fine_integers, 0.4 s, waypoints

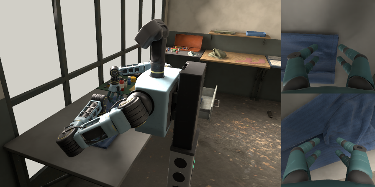R 458 -373 830, 0 0 -100, -44 -90 0, 40, tips 19 -28 131, 19 28 131, -19 28 131, -19 -28 131. L 345 10 806, 0 -5 -100, -2 100 -5, 49, tips 19 33 131, 19 -33 131, -19 -33 131, -19 33 131. Base. Camera -192 886 1512, 31 -86 -40, -94 -35 3
45811,-37256,82984,-30575,7007,4,3954,1879,-2776,13094,1857,2798,13130,-1857,2798,13133,-1857,-2796,13130,34471,958,80597,369,-31400,803,4923,1863,3274,13096,1857,-3269,13094,-1857,-3306,13104,-1857,3257,13092,0,0,0

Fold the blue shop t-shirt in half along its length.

42575,-47467,80715,-29918,9499,-2,4029,1878,-2852,13138,1857,2834,13136,-1857,2833,13144,-1857,-2832,13136,34472,972,80598,369,-31404,798,4952,1863,3292,13168,1857,-3299,13098,-1857,-3331,13107,-1857,3340,13088,0,9,1
